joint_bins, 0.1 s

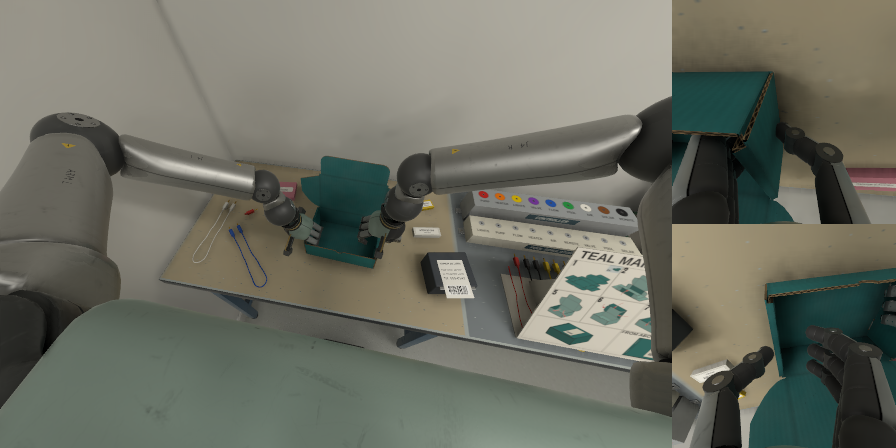R joints 101 19 -119 112 -57 -12 94, 486 -42 116, 21 9 -97, 6 99 11, 39, tips 0 -21 145, 23 33 146, 0 35 146, -23 34 146. L joints 88 45 -122 112 -43 -25 50, 501 189 33, 30 -13 -95, 18 98 -8, 5, tips 0 -2 142, 23 -27 145, 0 -25 145, -23 -22 145. Torso joints 807. Base. Head 11 56. Camera 124 16 701, 55 11 -83, 19 -98 0

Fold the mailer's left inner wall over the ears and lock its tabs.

125 129 132 121 137 134 116 126 128 126 128 128 130 128 128 129 128 128 128 128 128 124 128 128 123 123 134 0 128 129 129 128 127 128 128 128 128 128 128 128 128 128 128 128 128 128
